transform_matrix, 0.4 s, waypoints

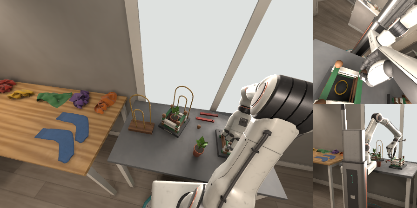R 383 -255 142, -1 0 -100, -90 43 1, 12, tips 25 53 175, 34 82 177, 9 90 178, -14 61 79, -31 59 72. Base. Camera 22 158 792, 71 3 -70, 4 -100 0
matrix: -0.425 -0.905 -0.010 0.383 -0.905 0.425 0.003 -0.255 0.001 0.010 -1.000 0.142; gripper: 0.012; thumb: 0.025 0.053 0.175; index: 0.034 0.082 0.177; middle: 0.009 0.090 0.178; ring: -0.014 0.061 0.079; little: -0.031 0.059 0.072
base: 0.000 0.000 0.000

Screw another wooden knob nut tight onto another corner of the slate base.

matrix: -0.636 -0.771 -0.003 0.383 -0.771 0.636 0.005 -0.254 -0.002 0.006 -1.000 0.143; gripper: 0.000; thumb: 0.025 0.077 0.166; index: 0.031 0.070 0.173; middle: 0.008 0.068 0.168; ring: -0.014 0.062 0.079; little: -0.030 0.059 0.073
